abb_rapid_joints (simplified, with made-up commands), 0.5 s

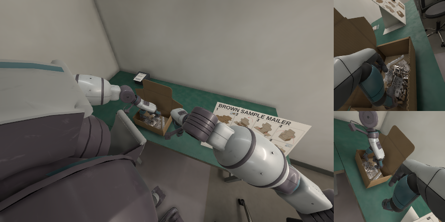R joints 69 13 -84 131 35 -84 46, 333 233 1002, 0 0 -100, 47 88 0, 28, tips 21 24 154, 22 91 155, 8 55 93. L joints 118 114 -142 124 79 -30 -28, 318 470 847, -2 1 -100, -81 58 2, 32, tips 23 -22 136, 24 -95 138, 9 -54 93. Torso joints 543. Base. Camera 110 56 1514, 40 46 -80, 75 -66 0
T_ROB_R: MoveAbsJ [68.5,13.0,-83.8,130.8,35.2,-83.9,45.9], v10, fine, tool0;
T_ROB_R: g_MoveTo 28.3;
T_ROB_R: Set_thumb [21.2,24.1,153.7];
T_ROB_R: Set_index [22.0,90.9,154.9];
T_ROB_R: Set_middle [8.3,54.7,92.8];
T_ROB_L: MoveAbsJ [117.9,113.9,-142.1,124.5,78.6,-30.0,-27.7], v10, fine, tool0;
T_ROB_L: g_MoveTo 32.1;
T_ROB_L: Set_thumb [23.3,-21.8,136.5];
T_ROB_L: Set_index [23.8,-94.6,137.8];
T_ROB_L: Set_middle [8.8,-54.0,93.0];
Set_torso [543.4];
Set_base [0.0,0.0,0.0];

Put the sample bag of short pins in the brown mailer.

T_ROB_R: g_MoveTo 28.2;
T_ROB_R: Set_thumb [21.1,23.5,153.7];
T_ROB_R: Set_index [21.8,91.8,154.9];
T_ROB_R: Set_middle [8.2,54.9,93.1];
T_ROB_L: MoveAbsJ [112.3,112.8,-136.8,125.8,79.6,-28.9,-26.5], v50, fine, tool0;
T_ROB_L: g_MoveTo 40.7;
T_ROB_L: Set_thumb [20.6,-15.5,147.9];
T_ROB_L: Set_index [21.5,-100.9,149.4];
T_ROB_L: Set_middle [8.8,-54.0,93.1];
Set_base [0.2,0.0,0.0];
